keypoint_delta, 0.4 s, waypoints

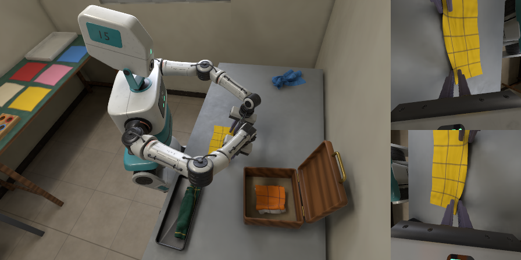R 13 1029 623, -36 93 10, 90 37 -25, 12. L 60 1027 796, -35 93 10, -90 -37 25, 12. Base. Camera 1052, -11 77 62, 99 15 0

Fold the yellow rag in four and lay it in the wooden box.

R498499501485493503514505495 L498499501485494503514506495 B500500500
